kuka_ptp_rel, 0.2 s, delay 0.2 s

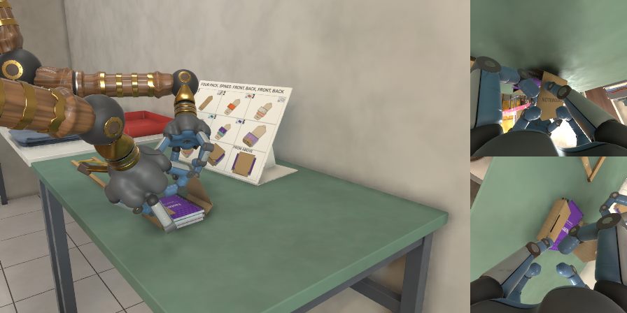R joints 59 44 -120 93 52 -37 20, 562 -15 846, 21 56 -80, 84 32 44, 14, tips 0 1 178, 34 0 132, 0 34 132, -34 0 132. L joints -23 9 35 82 32 -92 -153, 613 133 858, 7 -59 -80, 80 52 -31, 14, tips 0 0 178, 34 0 132, 0 -34 132, -34 0 132. Torso joints 590. Base. Camera 705 -793 1184, 2 96 -27, 100 -3 -1

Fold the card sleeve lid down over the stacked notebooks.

R: GRIP(29.0)
L: PTP_REL {A1 -0.41, A2 -0.51, A3 -0.18, A4 0.65, A5 0.33, A6 0.13, A7 0.57}
L: GRIP(15.0)
